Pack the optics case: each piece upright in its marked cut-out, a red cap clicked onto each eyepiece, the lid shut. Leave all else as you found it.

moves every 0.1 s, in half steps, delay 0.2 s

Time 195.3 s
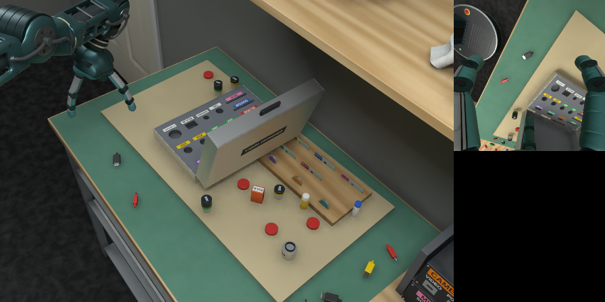C549 R423696474500600500577500564148t500416653i573542653m427542653e412618427

hold
R504498502500502500500
R518496506502510496500
R543490511504524489500
R571482514507542484500
R595474515509558480500e538500480
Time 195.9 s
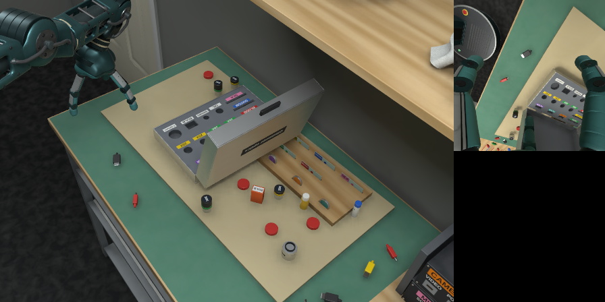C549 R427695475504600501582497557148t500416653i573542653m427542653e413620427

R611464512511570478500e541510474
R620458505512580480500e544518469
R620450498514584486500
R613446490515584490500
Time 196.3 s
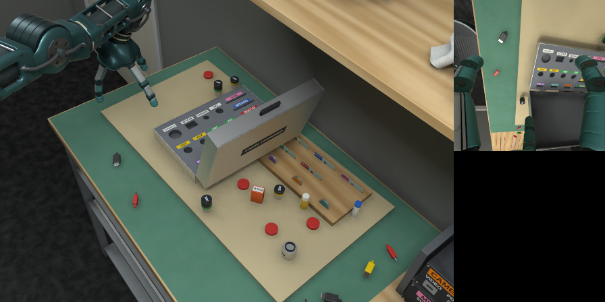C549 R449689477519598502597481513148t500416653i573542653m427542653e421621422

R598446484515578493500
R580454481515568496500
R560462482513556500500
R540474488510538502500
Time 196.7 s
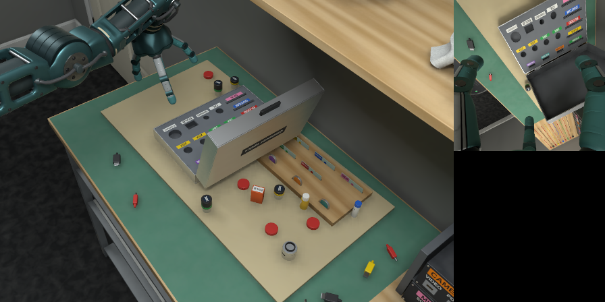C549 R470678474524597500588478458148t500416653i573542653m427542653e430624415

R521486493506520501500
hold
hold
hold
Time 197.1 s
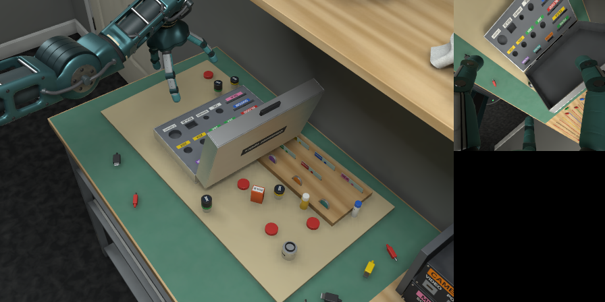C549 R475674472524597500579481441148t500416653i573542653m427542653e433625413

hold
R500508500e500506500
R500518500e500516500
R500530500e500528500
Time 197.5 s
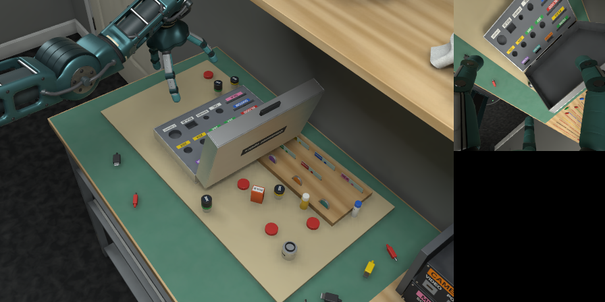C549 R475675472524597500579481442148t500416653i573542653m427542653e433626413

R500538500e500536500
R500548500e500540500
R500542500e500538500
R500538500e500536500
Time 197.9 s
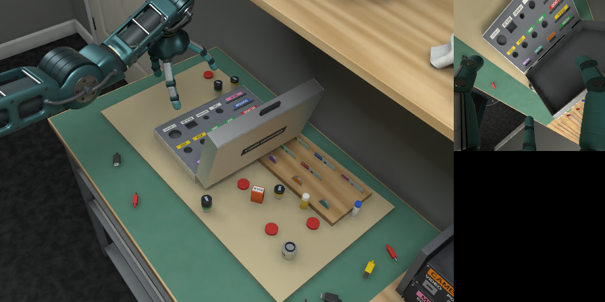C549 R475683472524597500579481442148t500416653i573542653m427542653e432633413

R500532500e500534500
R500532500e500532500
R500532500e500532500
R500532500e501532502
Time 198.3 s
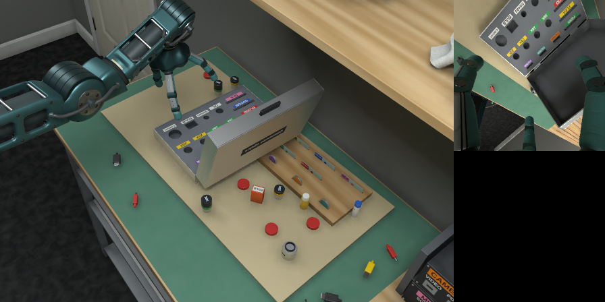C549 R475690472524597500579481442148t500416653i573542653m427542653e432640413

R500534500e500534500
R500532500e501534502
R500534500e501536502
R500536500e501538502
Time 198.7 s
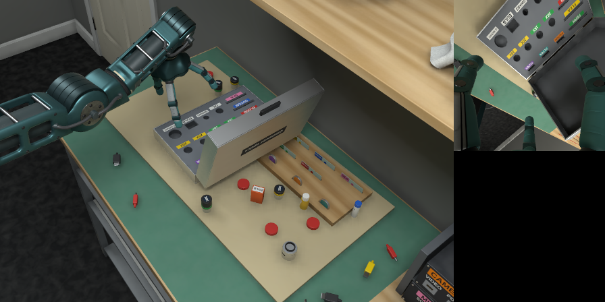C549 R475697472524597500579481442148t500416653i573542653m427542653e432647413

R500538500e500538500
R500534500e500536500
R500536500e500536500
R500536500e500536500
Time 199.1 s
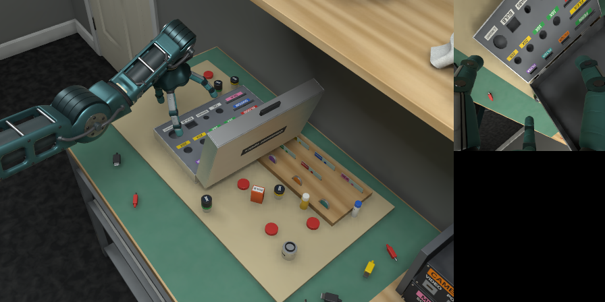C549 R475705472524597500579481442148t500416653i573542653m427542653e432654413

R502538499e500538500
R502540499e500540500
R500538500e500538500
R500534500e500536500
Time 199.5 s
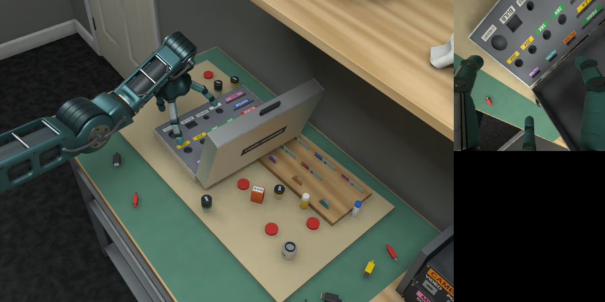C549 R475713472524597500579481442148t500416653i573542653m427542653e432662413

R500534500e500536500
R500538500e500538500
R500538500e500538500
R500538500e500540500
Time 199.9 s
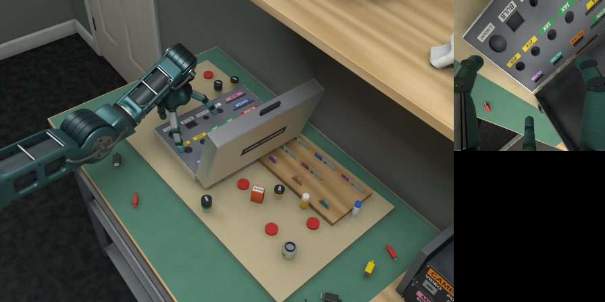C549 R475720472524597500579481442148t500416653i573542653m427542653e432670413

R500538500e500540500
R499534498e501538502
R500522500e501528502
R500510500
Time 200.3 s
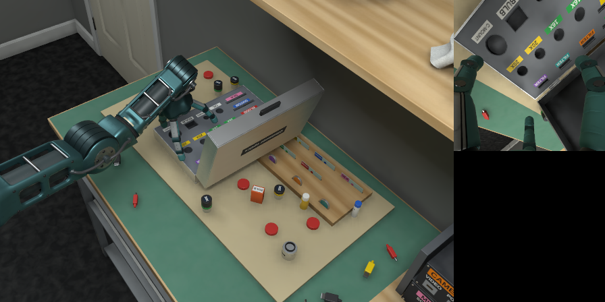C549 R475728472524597500579481442148t500416653i573542653m427542653e432678413

hold
hold
hold
hold
